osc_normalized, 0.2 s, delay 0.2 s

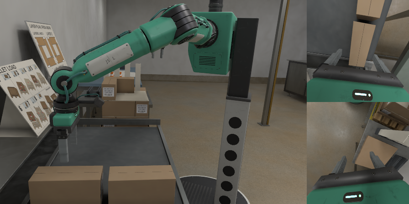R 550 -481 1113, 2 0 -100, 53 85 1, 75. L 312 870 934, 0 -1 -100, -44 90 -1, 99. Base. Camera -154 1406 1267, 34 -90 -26, -93 -37 4

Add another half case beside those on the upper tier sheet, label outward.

[0.000, 0.000, 0.000, 0.000, 0.000, 0.000, -0.36, -0.004, 0.004, -0.015, 0.000, 0.007, 0.003, -0.81, 0.000, 0.000, 0.000]
